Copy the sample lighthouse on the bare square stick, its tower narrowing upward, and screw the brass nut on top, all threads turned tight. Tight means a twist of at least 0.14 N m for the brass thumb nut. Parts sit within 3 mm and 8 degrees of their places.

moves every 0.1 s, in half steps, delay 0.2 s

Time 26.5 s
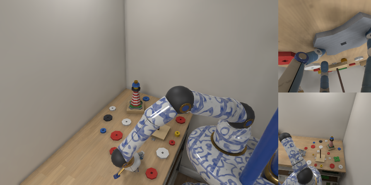C534 R498705396525584549474458587070t500494648i578545643m471517647e534590378

hold
R504478507
R510452515
R520428530
R528414546
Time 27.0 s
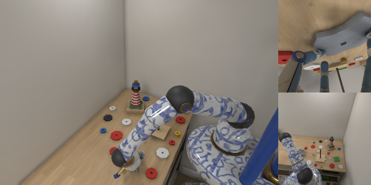C534 R499702397525584549474458587070t500493646i577545644m471517647e536586379

R536406560499502498500
R541402571499504498500
R545402574502506499500
R548404574502508499500
R548406574502508499500
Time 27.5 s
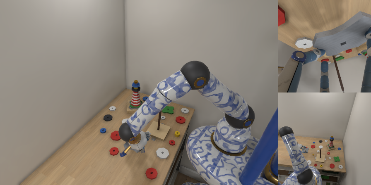C534 R508677412525584547475458588070t500493646i577545644m471517647e551564389

R550410575502510499500
R557416579504510498500
R561424579502510499500
R567444578501508497500
R569464572501506497500
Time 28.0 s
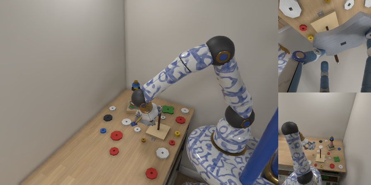C534 R522653433528584546482458589070t500493646i577545644m471517647e571550399

R556482556502506499500
R541492540
R522498520
R505498506
hold
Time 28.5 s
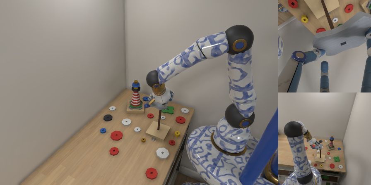C534 R536646448530584544487458590070t500493646i577545644m471517647e581546402

R500500500502500499500
hold
hold
R506506503
R514514509501500502500
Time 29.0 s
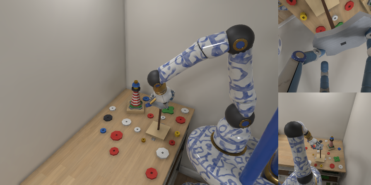C534 R537646448531584545486457589070t500493646i577545644m471517647e581546402

R516518510502498504500
R515516508
R509514504
R503516501
R500518500
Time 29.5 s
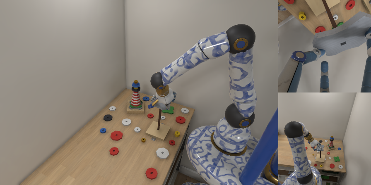C534 R540650450529584546486456589070t500493646i577545644m471517647e581546403

R500520500
R500520500
R500524500
R500534500
R500548500
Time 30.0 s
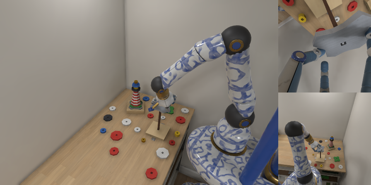C534 R540656450529584546486456589070t500493646i577545644m471517647e577547403

R497572499
R497590499
R499604498
R499610498
R499602498
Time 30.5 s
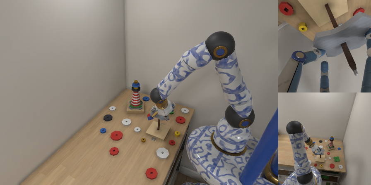C534 R540675450530583546487456589070t500493646i577545644m471517647e560556403

R499588498499498503500
R499566498
R499544498
R499522498
hold
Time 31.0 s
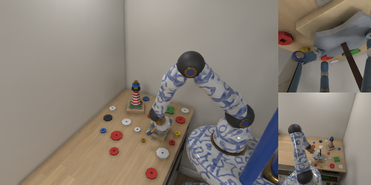C534 R540699450530583546487456589070t500493646i577546644m471517647e543571401

hold
hold
Rt500497502i509505494
Rt500496503i512507491
Rt500495503i513507491
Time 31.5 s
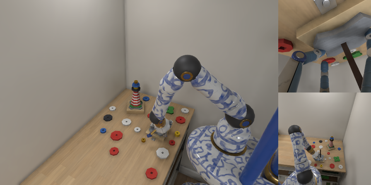C534 R540700450529584546487456589071t500493646i577547643m471517647e542572400

Ri506503495
Rt500496501i498499501
Rt500497500i495497504
Rt500498499
Rt500499499
Rt500501499
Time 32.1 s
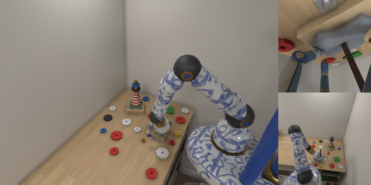C534 R540700450529584546486456589078t500491647i585551638m471517647e542571400

Rt500503499
Rt500505500
Rt500506500
hold
Rt500503500
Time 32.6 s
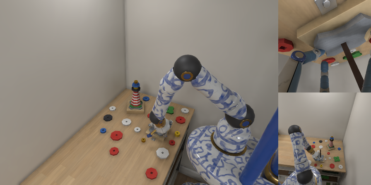C534 R540700450529584546486456589076t500493647i584550639m471517647e542571400

R498498501t500500501
R502486499t500498500
R505470497t500496498
R505448493t500496497e541456506
R502428490t500499499e556446509
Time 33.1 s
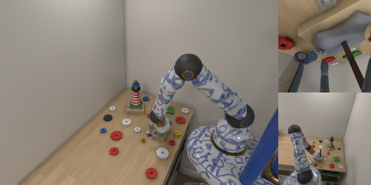C534 R541697449529584546486456589076t500492647i584550639m471517647e545569400

R489406492i501499499e573438507
R483390498t500502501e581440508
R489394510501506497500e574452511
R500408530501514497500
R516432548501524497500
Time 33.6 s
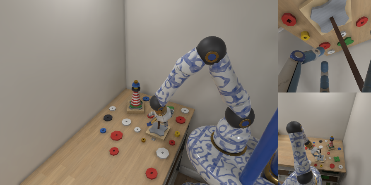C534 R539672449529584546488456589077t500492646i584549639m471517647e565553403

R531454565502534499500
R544480581502548499500
R549504590500558500500
R543528588500560500500
R536544583502560499500
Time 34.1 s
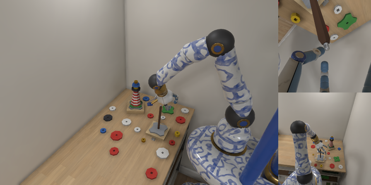C534 R548662467544584532521456587077t500492647i584549638m471517647e567553412

R524554577502558499500
R514564576500556500500
R504574572501552502500
R493580569503548501500
R484582560503542501500
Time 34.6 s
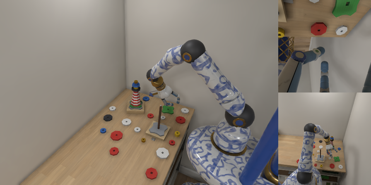C534 R554678488555584503563456563077t500492647i584549638m471517647e551572433

R479580551501534502500
R480566540501524502500
R482546527502516504500
R489524513
R497506504
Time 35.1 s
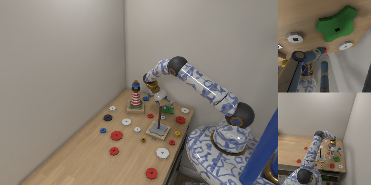C534 R549697500554583487579456542077t500492647i584549638m471517647e546596450

hold
hold
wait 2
Ri494496504
hold
hold
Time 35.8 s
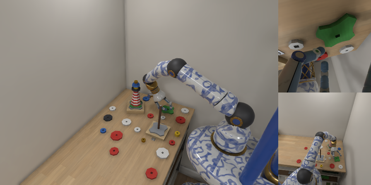C534 R549698500553584487580456541077t500492647i584549639m471517647e546596451

hold
hold
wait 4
R512516496
R520530492501500497500
R516534492
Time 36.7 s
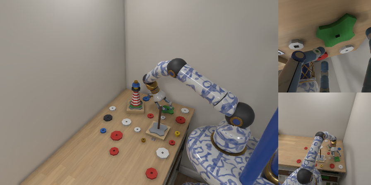C534 R549698500553584488580456541072t500492647i579545642m471517647e546596451

R507530496
R502518499
hold
hold
Rt500498501
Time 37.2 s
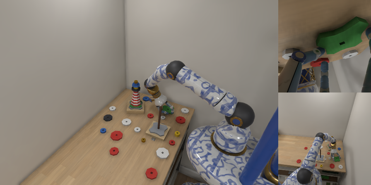C534 R552705499554583488579455541071t500493646i579545642m471517647e545600451

Rt500497502i494497503
Rt500496502i493496503
Rt500495503i493496503
Ri495497502
Rt500494502i495497501
Rt500494502i496498501
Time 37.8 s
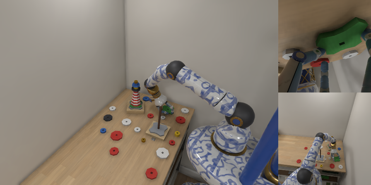C534 R552705499554583488579455541066t500493647i571541646m471517647e545600451

Rt500494502i496498501
Rt500494502i494497501
hold
Ri493496502
Rt500496502i491494502
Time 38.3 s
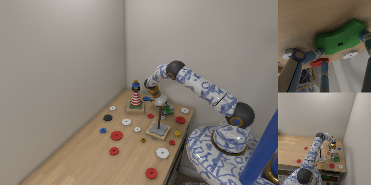C534 R552705499554583488579455541064t500491646i568539646m471517647e545600451

Ri489493503
Rt500497502i488492503
R499500498t500498502i488491503
R496484493500498500500t500499502
R497462486500492500500t500501501
R495438473500482500500t500506498i490493503
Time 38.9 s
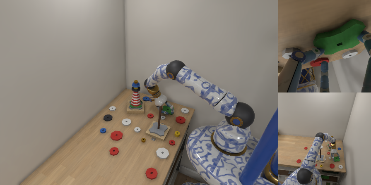C534 R552704498554583488579455542065t500487649i565537646m471517647e545598450

R490424460498472501500t500512494
R488416450497464499500t500514492i491494503
R489412447499456498500e523408427
R489412447499450498500
R490412446498448496500
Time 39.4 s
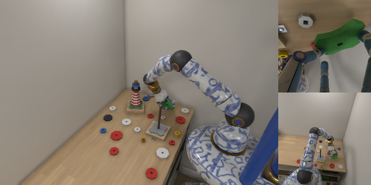C534 R549683488554584504564456563062t500495645i568539646m471517647e548576435

R489412447498446496500
R487414448498444496500
R486414447498442496500
R484418443499444498500
R479428434499446498500
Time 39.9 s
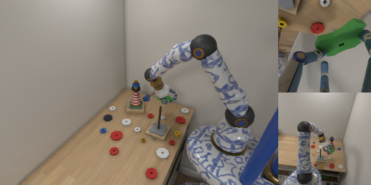C534 R546660474546583531523456587062t500496645i569539646m471517647e564555414

R474440428501450497500
R472462424501460497500
R473484426499470498500
R478496439499480498500
R482500457499490498500
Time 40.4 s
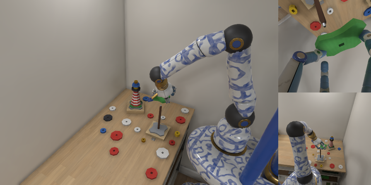C534 R539646455529583548484455588062t500496645i569539646m471517647e582545404

R491500478
hold
hold
hold
R506510503499502503500
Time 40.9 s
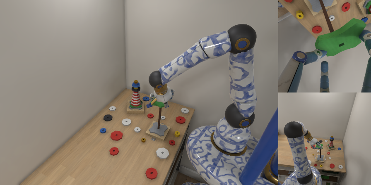C534 R536646449528583549480455587062t500496645i569539646m471517647e582545402

R514520506499504507500
R517522507501504511500
R515520508501504511500
R509518504
R504518503
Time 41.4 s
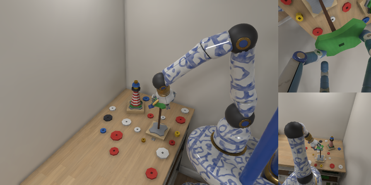C534 R539651451524584548485454588062t500496645i569539646m471517647e584545403

R500518500
R500518500
R500520500
R500524500
R500534500
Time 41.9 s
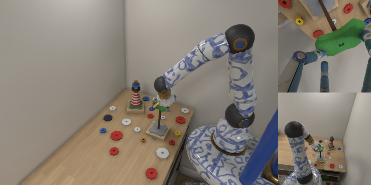C534 R540656451524584548486454588062t500496644i569539646m471517647e580546403

R500546500
R499566498
R499584498
R499598498
R499604498
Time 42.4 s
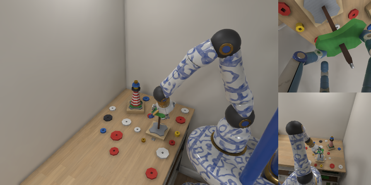C534 R540672451524584548486454588061t500497644i569540645m471517647e567552403

R499596498
R499582498
R499562498
R499542498
R499520498
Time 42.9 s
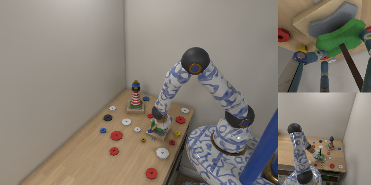C534 R540696451524584548486454588061t500497644i569540645m471517647e546567401

hold
R500500500
hold
Rt500493504i507504498
Rt500488505i510506495
